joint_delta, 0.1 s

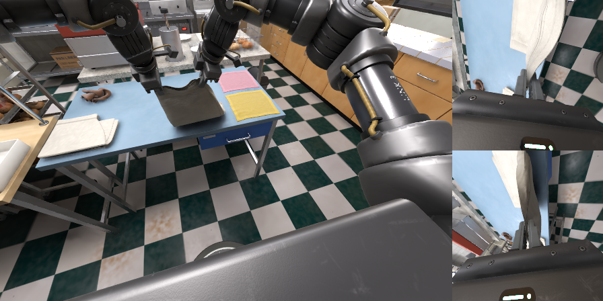R joints 107 16 -86 77 -74 0 57, 679 -65 1126, 43 30 -85, -89 -4 -46, 6. L joints 119 9 -108 78 -71 5 -107, 674 85 1120, 46 -3 -89, -89 -4 -46, 7. Torso joints 723. Base. Head -14 52. Camera 125 -19 1412, 60 -15 -79, -25 -97 0

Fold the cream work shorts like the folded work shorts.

R557483457463503581505499 L544489472467504580484501 B500500500
